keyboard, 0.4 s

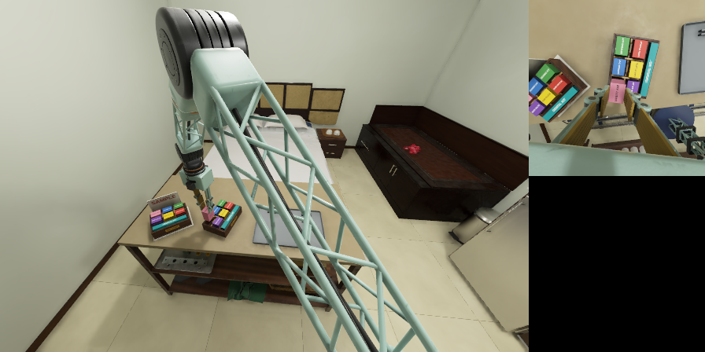R -304 696 630, 0 100 0, 93 0 -36, 37. Camera 1665, 0 61 79, 100 0 0

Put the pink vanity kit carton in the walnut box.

> d2 f26 w4 x5
